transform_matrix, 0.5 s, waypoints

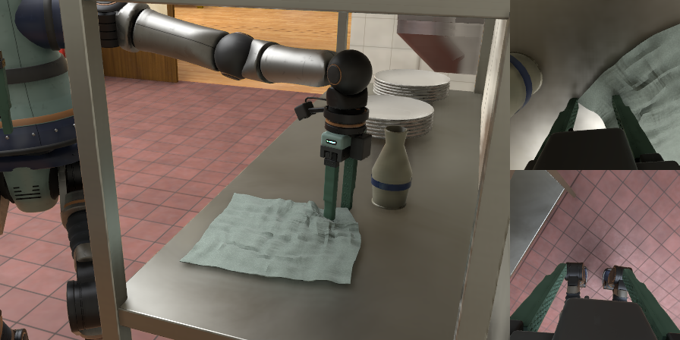R 408 42 173, 0 0 -100, 0 -100 0, 80. L 468 594 14, 0 -2 -100, 66 -75 2, 48. Camera 1262 288 432, -90 19 -38, 20 98 0
right matrix: 1.000 -0.001 0.001 0.408 -0.001 -1.000 0.001 0.042 0.001 -0.001 -1.000 0.173; gripper: 0.080
left matrix: 0.750 0.662 0.002 0.468 0.661 -0.750 -0.019 0.594 -0.011 0.016 -1.000 0.014; gripper: 0.048

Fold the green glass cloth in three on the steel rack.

right matrix: 1.000 -0.001 0.000 0.408 -0.001 -1.000 0.000 0.043 0.000 0.000 -1.000 0.173
left matrix: 0.749 0.662 0.005 0.475 0.662 -0.749 -0.018 0.585 -0.008 0.017 -1.000 0.010; gripper: 0.032
